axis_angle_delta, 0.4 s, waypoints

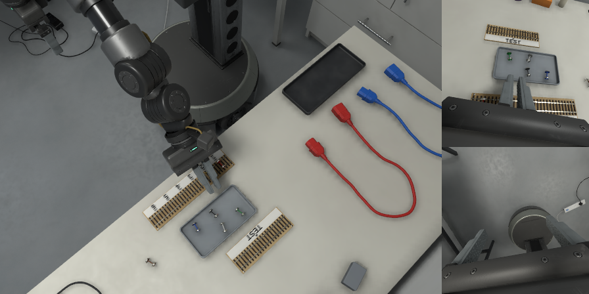R 488 84 106, 0 0 -100, 0 -100 0, 110. L 425 637 50, 8 70 -71, 99 -12 0, 9. Camera 549 836 822, -24 -30 -92, -75 66 -3

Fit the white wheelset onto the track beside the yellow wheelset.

right position: 0.0 0.1 0.0; rotation: -0.94 0.28 0.21 0.1
left position: 3.6 7.2 -0.8; rotation: 0.02 0.00 -1.00 13.1; gripper: 2.2
